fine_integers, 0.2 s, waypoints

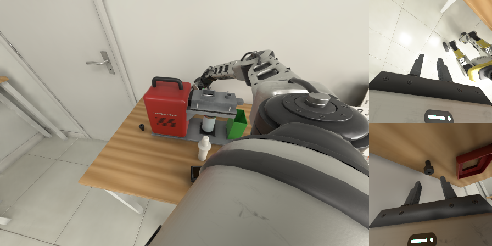R 508 -648 74, 59 -6 -81, 10 99 0, 48. L 380 300 356, 0 0 -100, -64 -76 0, 34. Base. Head -50 45. Camera 92 -62 512, 45 -54 -71, -77 -64 0
50787,-64768,7377,1311,25085,-424,4803,37962,30040,35639,-29485,10762,6,3403,0,0,0,-8724,7869

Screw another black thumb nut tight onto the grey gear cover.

50803,-64613,4978,1560,25085,-507,4803,37979,30026,35634,-29483,10763,11,3403,-2,-1,-1,-8720,7869
